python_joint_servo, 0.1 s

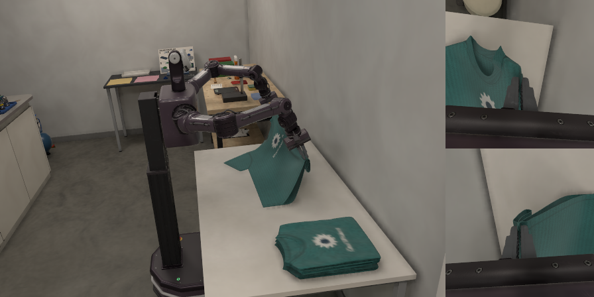R joints 109 57 -104 88 -72 -2 30, 616 -342 249, 40 0 -92, -92 0 -40, 3. L joints 116 51 -113 91 -68 1 40, 617 291 251, 40 0 -92, 92 0 40, 3. Torso joints 739. Base. Camera 131 -1911 1048, 6 91 -41, 99 -10 -7
right.servo_j([1.906, 0.999, -1.811, 1.530, -1.259, -0.031, 0.532])
right.gripper.move(0.003)
left.servo_j([2.026, 0.884, -1.981, 1.593, -1.191, 0.014, 0.705])
left.gripper.move(0.003)
torso.move(0.739)
base.move(0.000, 0.000, 0.000)

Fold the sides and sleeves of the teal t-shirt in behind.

right.servo_j([1.954, 1.040, -1.786, 1.587, -1.262, -0.062, 0.544])
right.gripper.move(0.000)
left.servo_j([2.096, 0.917, -1.983, 1.651, -1.187, -0.014, 0.723])
left.gripper.move(0.000)
torso.move(0.738)
